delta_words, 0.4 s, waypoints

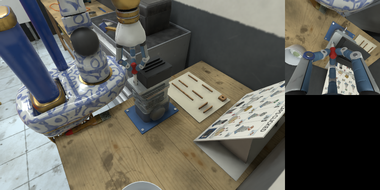R -43 311 423, 1 100 1, 83 -1 56, 15, tips 0 -15 146, 14 8 146, -13 7 146. Base. Camera 622, -3 73 68, 100 4 0

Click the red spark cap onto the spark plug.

R down 13 close 14t500516491i479488487m520489487
